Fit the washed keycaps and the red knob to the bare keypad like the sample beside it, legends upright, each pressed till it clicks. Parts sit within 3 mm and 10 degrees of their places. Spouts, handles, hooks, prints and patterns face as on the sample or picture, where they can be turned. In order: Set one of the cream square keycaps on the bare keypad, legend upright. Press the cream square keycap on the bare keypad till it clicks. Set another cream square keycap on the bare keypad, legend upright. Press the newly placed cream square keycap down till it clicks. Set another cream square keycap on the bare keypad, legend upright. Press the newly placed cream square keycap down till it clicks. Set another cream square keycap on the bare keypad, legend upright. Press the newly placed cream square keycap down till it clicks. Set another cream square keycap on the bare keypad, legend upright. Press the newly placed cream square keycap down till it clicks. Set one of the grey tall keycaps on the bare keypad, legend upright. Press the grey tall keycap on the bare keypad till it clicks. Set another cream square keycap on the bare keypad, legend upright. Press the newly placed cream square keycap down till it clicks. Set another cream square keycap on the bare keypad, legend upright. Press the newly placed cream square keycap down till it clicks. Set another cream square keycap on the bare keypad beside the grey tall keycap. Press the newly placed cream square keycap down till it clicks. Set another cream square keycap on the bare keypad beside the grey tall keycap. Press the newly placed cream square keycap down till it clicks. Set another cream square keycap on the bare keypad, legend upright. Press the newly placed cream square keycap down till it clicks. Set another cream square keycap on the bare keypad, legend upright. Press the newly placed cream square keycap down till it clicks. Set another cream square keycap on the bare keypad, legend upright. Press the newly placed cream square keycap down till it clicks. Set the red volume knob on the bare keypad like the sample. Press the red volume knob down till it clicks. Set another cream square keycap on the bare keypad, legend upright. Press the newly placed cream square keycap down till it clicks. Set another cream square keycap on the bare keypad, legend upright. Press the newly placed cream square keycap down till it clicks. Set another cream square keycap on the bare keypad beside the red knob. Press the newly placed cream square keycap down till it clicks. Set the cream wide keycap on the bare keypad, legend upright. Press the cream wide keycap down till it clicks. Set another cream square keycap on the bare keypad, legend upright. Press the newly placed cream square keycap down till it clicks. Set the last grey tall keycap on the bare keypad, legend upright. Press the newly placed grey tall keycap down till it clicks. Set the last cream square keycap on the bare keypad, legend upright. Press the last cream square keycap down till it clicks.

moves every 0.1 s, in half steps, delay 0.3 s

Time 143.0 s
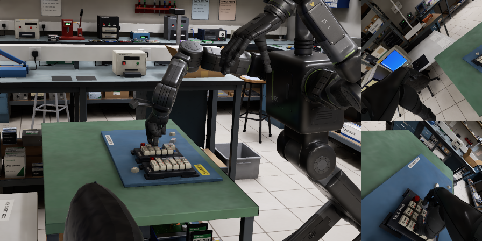C515 R483638677502600493471507595015t517526606i517568608m507544573r490540563l479539558e514563726 L544547556500600500596500527096t515512623i521394624m504394625r487393622l472396602e619556554

hold
R501528499i499502505
Ri499503506
hold
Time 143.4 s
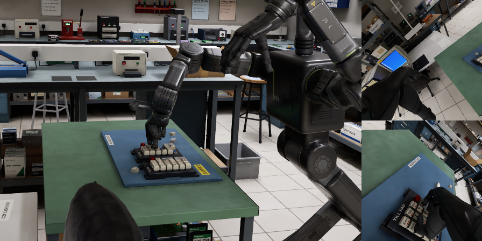C515 R483639678500600493471507596014t517526606i518566604m507544574r490540566l479539560e514564726 L545546556500600500596500527096t515512623i521394624m504394625r487393622l472396602e619556554

Rt501500501i499503507
R501514501497496495500i499504504
R502488504497492495500t500503500i499501503l500500499
R501478523498474496500t500506498i500498501m500500497r500500497l501500497
R500478554501448499500t500507497i500495499e497456575
R503488578501428501500t501506498i501495498m500500497r500500497
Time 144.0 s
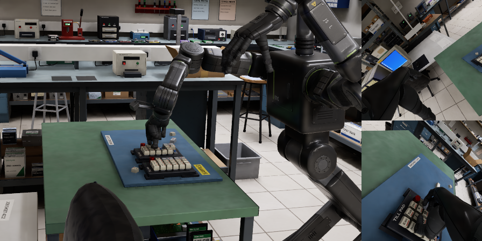C515 R483639678502600493469507595014t517527607i517567606m507544574r490540566l479539560e513563727 L545547556500600500596500527096t515512623i521394624m504394625r487393622l472396602e619556554

R505498588503418503500t500497501i500501501m499500503r500500502l500500502
R504506589503414503500t500495502m500499503r500500502l500500502
R504508586503414503500r500500502e523478628
R505510585502416504500m500500501r500500502l500500501e534492637
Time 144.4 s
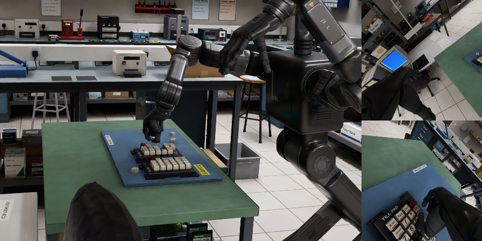C515 R483636689504600495437506577005t518533604i518562605m507544571r490540563l479539557e513556746 L544547556500600500596500527096t515512623i521394624m504394625r487393622l472396602e619556554

R506510583502416504500e550522651
R505514582500418503500e563548655
R503514578499424504500e575556644
R503514566499440504500e569548606
